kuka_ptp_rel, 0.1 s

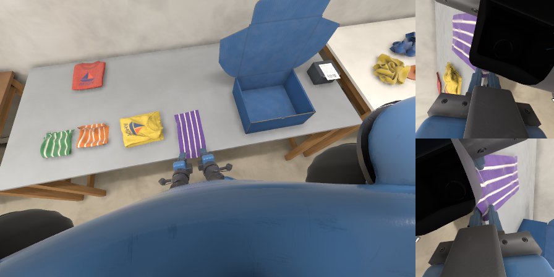R joints -56 -27 112 -46 -55 -16, 353 -42 810, 77 11 -62, 63 -6 77, 20. L joints -55 -29 112 -47 -53 -15, 350 55 810, 79 -10 -61, -62 -6 -79, 18. Torso joints 692. Base. Camera 87 -12 1594, 39 -8 -92, -20 -98 0

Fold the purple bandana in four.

R: GRIP(16.7)
L: GRIP(14.7)
